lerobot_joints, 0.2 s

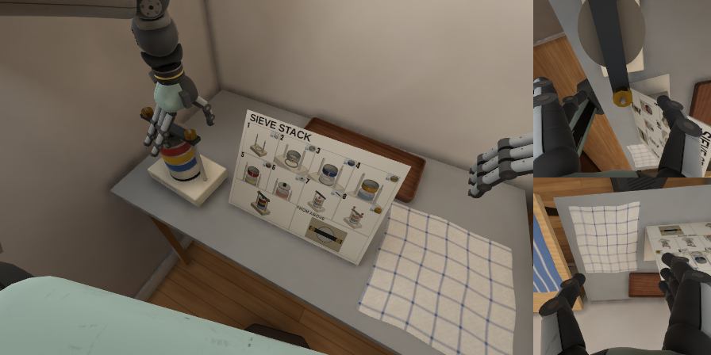R joints 157 52 -130 125 -84 39 75, 404 -298 394, 1 0 -100, 24 97 0, 112, tips 0 -65 145, 23 64 147, 0 64 147, -23 64 147. L joints 128 44 -133 99 -71 24 -76, 543 322 257, 0 -1 -100, 82 -57 0, 104, tips 0 63 146, 23 -98 133, 0 -59 147, -23 -102 130. Torso joints 750. Base. Camera 127 18 689, 59 14 -80, 24 -97 0
{"right_j1.pos": 156.9, "right_j2.pos": 52.4, "right_j3.pos": -130.5, "right_j4.pos": 125.0, "right_j5.pos": -83.8, "right_j6.pos": 38.6, "right_j7.pos": 74.8, "right_grip.pos": 89, "right_thumb_x.pos": 0.0, "right_thumb_y.pos": -65.2, "right_thumb_z.pos": 144.8, "right_index_x.pos": 23.0, "right_index_y.pos": 63.6, "right_index_z.pos": 147.2, "right_middle_x.pos": 0.0, "right_middle_y.pos": 64.4, "right_middle_z.pos": 146.6, "right_ring_x.pos": -23.0, "right_ring_y.pos": 64.0, "right_ring_z.pos": 146.6, "left_j1.pos": 127.8, "left_j2.pos": 44.2, "left_j3.pos": -132.7, "left_j4.pos": 99.0, "left_j5.pos": -71.2, "left_j6.pos": 23.9, "left_j7.pos": -76.0, "left_grip.pos": 82, "left_thumb_x.pos": 0.0, "left_thumb_y.pos": 62.5, "left_thumb_z.pos": 145.6, "left_index_x.pos": 23.0, "left_index_y.pos": -98.1, "left_index_z.pos": 133.1, "left_middle_x.pos": 0.0, "left_middle_y.pos": -59.1, "left_middle_z.pos": 147.0, "left_ring_x.pos": -23.0, "left_ring_y.pos": -101.6, "left_ring_z.pos": 130.2, "t1.pos": 750.3, "forward.pos": 0.0, "left.pos": 0.0, "turn_left.pos": 0.0}

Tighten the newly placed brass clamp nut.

{"right_j1.pos": 156.9, "right_j2.pos": 52.4, "right_j3.pos": -130.5, "right_j4.pos": 125.0, "right_j5.pos": -83.9, "right_j6.pos": 38.6, "right_j7.pos": 74.7, "right_grip.pos": 89, "right_thumb_x.pos": 0.0, "right_thumb_y.pos": -65.6, "right_thumb_z.pos": 144.7, "right_index_x.pos": 23.0, "right_index_y.pos": 64.0, "right_index_z.pos": 147.1, "right_middle_x.pos": 0.0, "right_middle_y.pos": 64.3, "right_middle_z.pos": 146.6, "right_ring_x.pos": -23.0, "right_ring_y.pos": 64.1, "right_ring_z.pos": 146.5, "left_j1.pos": 127.2, "left_j2.pos": 44.5, "left_j3.pos": -131.7, "left_j4.pos": 98.8, "left_j5.pos": -72.0, "left_j6.pos": 23.6, "left_j7.pos": -70.0, "left_grip.pos": 70, "left_thumb_x.pos": 0.0, "left_thumb_y.pos": 56.1, "left_thumb_z.pos": 145.0, "left_index_x.pos": 23.0, "left_index_y.pos": -102.2, "left_index_z.pos": 129.2, "left_middle_x.pos": 0.0, "left_middle_y.pos": -48.5, "left_middle_z.pos": 146.5, "left_ring_x.pos": -23.0, "left_ring_y.pos": -102.4, "left_ring_z.pos": 129.4, "t1.pos": 750.3, "forward.pos": 0.2, "left.pos": 0.0, "turn_left.pos": 0.0}
